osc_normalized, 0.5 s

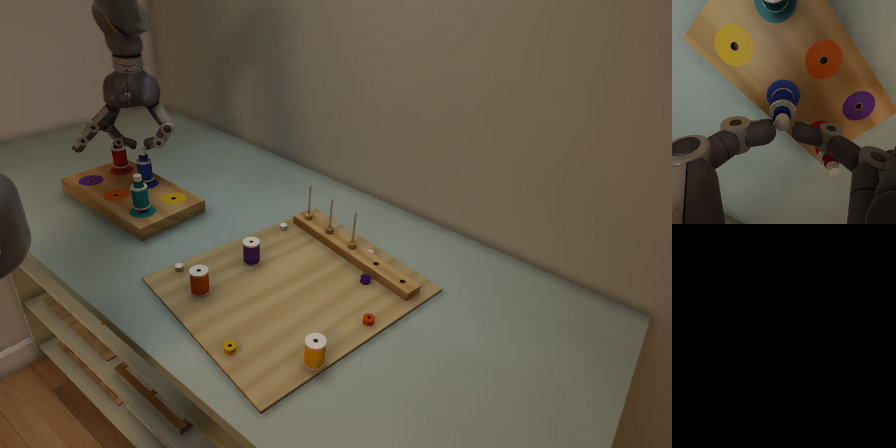R 634 334 131, 0 0 -100, -60 80 0, 15, tips 0 -20 158, 30 122 159, 0 18 160, -30 122 160. Base. Camera -55 -521 606, 76 37 -53, 49 -87 8

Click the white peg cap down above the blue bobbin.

[-0.003, 0.002, 0.005, 0.014, 0.013, 0.001, 1.00, 0.000, 0.032, 0.000, 0.000, 0.000, 0.000, 0.000, -0.051, -0.001, 0.000, 0.000, 0.000, 0.000, 0.000, 0.000]
